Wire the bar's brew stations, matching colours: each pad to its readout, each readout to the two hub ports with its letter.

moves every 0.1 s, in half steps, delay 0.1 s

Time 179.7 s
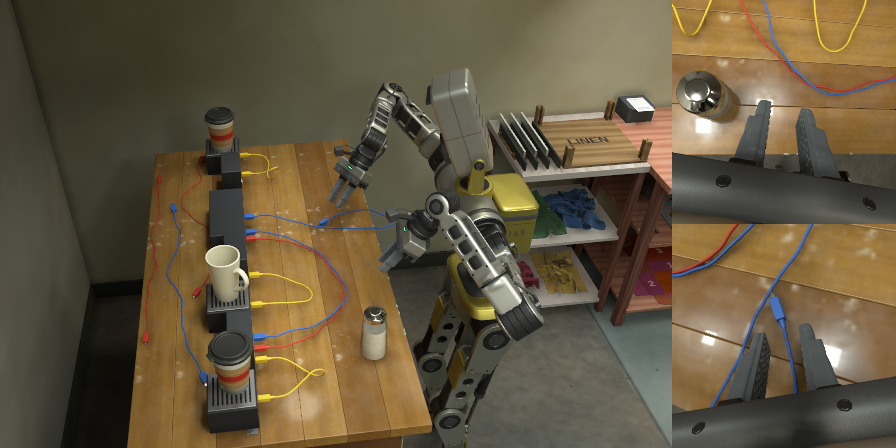C538 R496815676449576461440500580027e540778768 L526781569443582501502500600024e597778526

R498466499505492496500
R498476499506486494500
R497496498507482493500
R497520498507484493500e493500496
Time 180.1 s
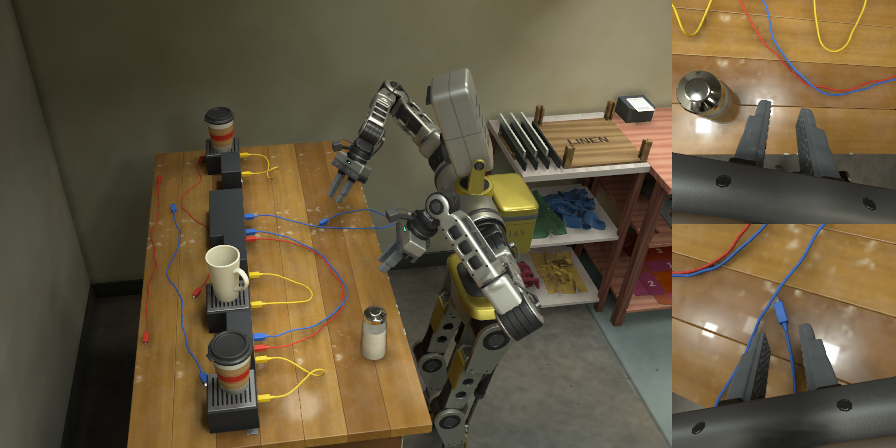C538 R496811676454579460434500575027e540776767 L526781569443582501502500600024e597778526

R497534498506488494500e493502496
R500524500
R500508500
hold
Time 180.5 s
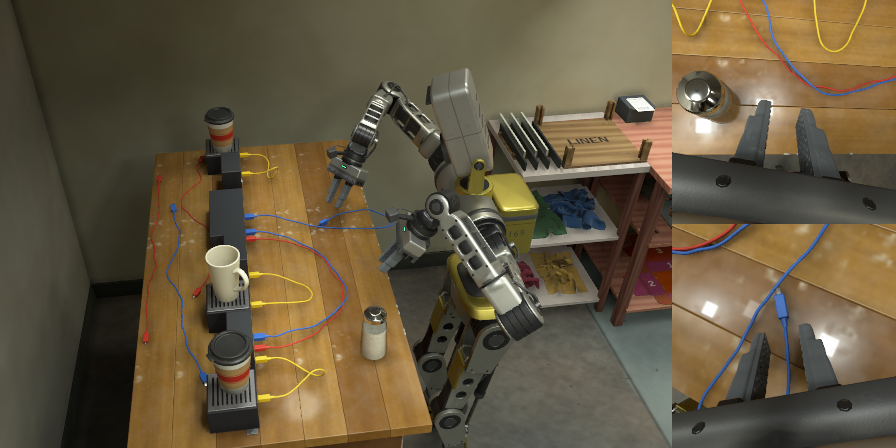C538 R496816676460582459428500570027e539776767 L526781570443582501502500600024e597778526

hold
R494508494
R485518486
R476530475498502499500
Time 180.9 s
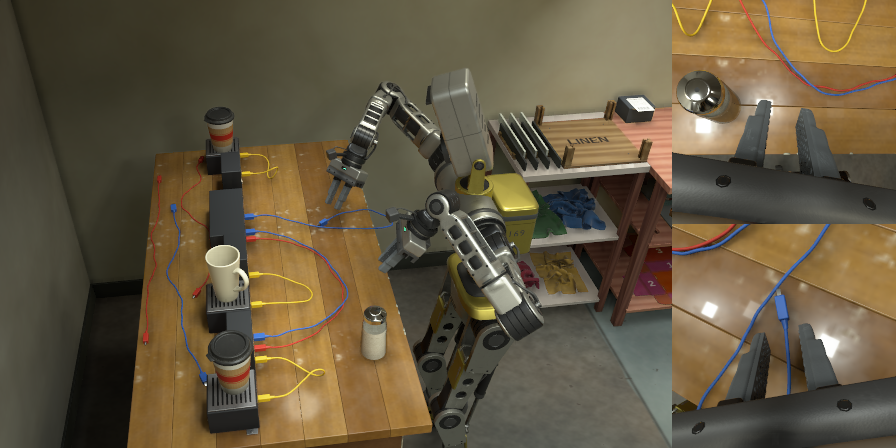C538 R493818674460582459429500570027e537776765 L526781570443582501502500600024e597778526

R472540470
R475540472
R481532481499500502500
R489522491
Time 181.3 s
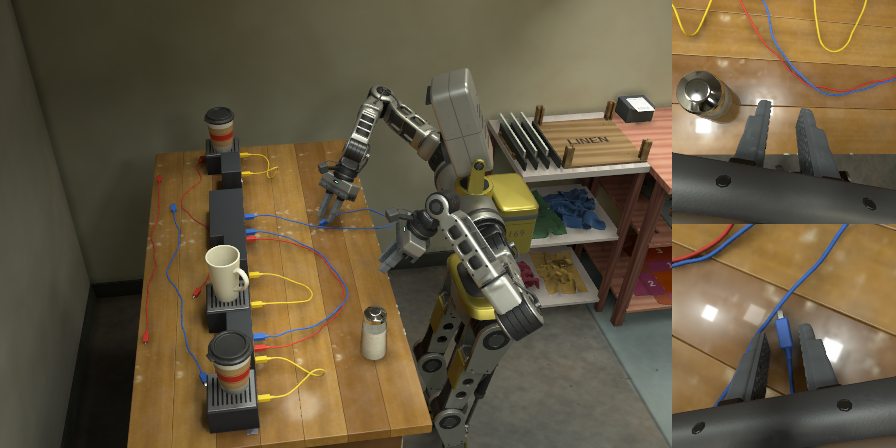C538 R489826669460582459429500570027e531778760 L526781569443582501502500600024e597778526

R496512495
hold
hold
R500500500500500500473
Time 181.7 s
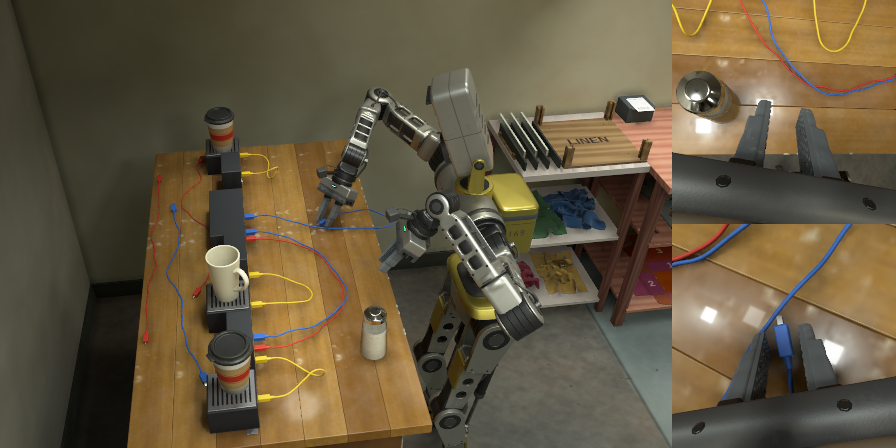C538 R488827668459582459429500570026e530778760 L526781570443582501502500600024e597778526

hold
hold
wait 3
R500492500
R499484502502502501500
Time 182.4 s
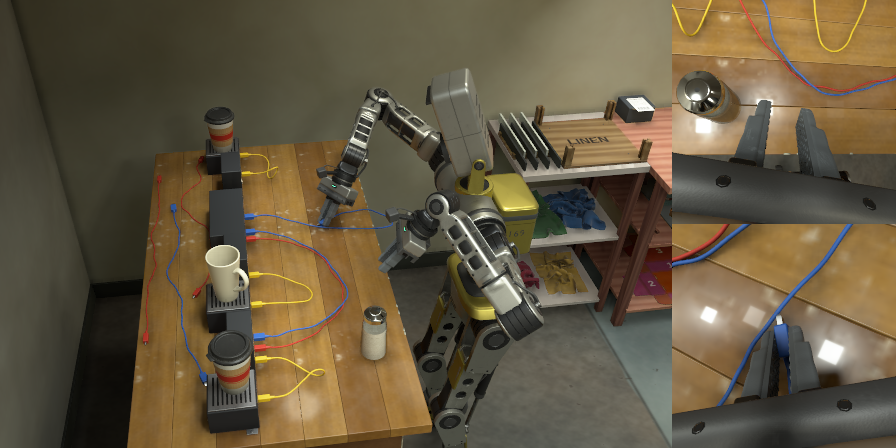C538 R488827668460582459429500570011e530778760 L526781569443582501502500600024e597778526

R493470507507504507500
R484460514516504515500e501466487
R472456522529506526500
R464460529538510534500
